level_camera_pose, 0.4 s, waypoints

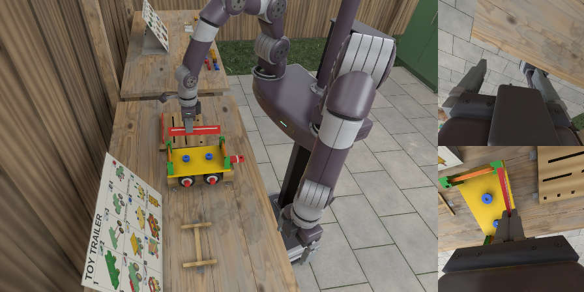R -95 710 842, -1 100 1, -11 -1 99, 5. L 220 712 378, 0 100 0, -41 0 91, 94. Base. Camera 1693, 2 69 72, 100 -3 0
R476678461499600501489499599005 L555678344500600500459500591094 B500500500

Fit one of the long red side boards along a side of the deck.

R477680458500600500484500599000
